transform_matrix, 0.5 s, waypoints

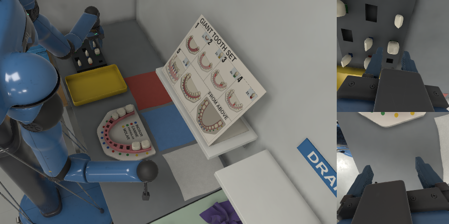R 340 -263 139, 2 36 -93, 100 -5 0, 94. L 371 605 84, 0 0 -100, 100 5 0, 42. Base. Camera 163 -695 1252, 30 50 -81, 92 -38 10
right matrix: 0.050 0.999 0.020 0.340 0.932 -0.054 0.358 -0.263 0.359 0.000 -0.933 0.139; gripper: 0.094
left matrix: -0.052 0.999 -0.002 0.371 0.999 0.052 0.001 0.605 0.001 -0.002 -1.000 0.084; gripper: 0.042
base: 0.000 0.000 0.000

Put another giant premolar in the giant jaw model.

right matrix: 0.050 0.999 0.019 0.340 0.932 -0.054 0.359 -0.264 0.359 0.000 -0.933 0.139
left matrix: -0.051 0.999 -0.002 0.372 0.999 0.051 0.002 0.604 0.002 -0.002 -1.000 0.046
